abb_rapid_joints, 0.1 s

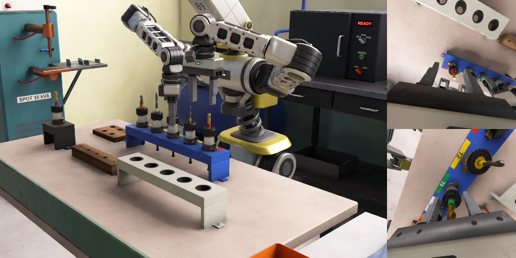R joints 130 12 -112 114 -56 66 127, 315 -1 151, 0 0 -100, 66 75 0, 54. L joints 120 52 -89 110 -63 106 -106, 364 212 262, 0 0 -100, 21 -98 0, 58. Torso joints 348. Base. Camera 1236 1234 561, -61 -74 -28, -77 63 0
T_ROB_R: MoveAbsJ [130.2,12.3,-112.3,113.7,-56.1,66.2,127.5], vmax, fine, tool0;
T_ROB_R: g_MoveTo 54.4;
T_ROB_L: MoveAbsJ [120.3,52.4,-89.2,110.3,-63.1,106.2,-106.1], vmax, fine, tool0;
T_ROB_L: g_MoveTo 58.4;
Set_torso [347.5];
Set_base [0.0,0.0,0.0];

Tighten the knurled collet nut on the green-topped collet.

T_ROB_R: MoveAbsJ [126.0,13.8,-108.4,113.8,-59.9,70.0,105.1], vmax, fine, tool0;
Set_base [0.0,-0.1,0.0];
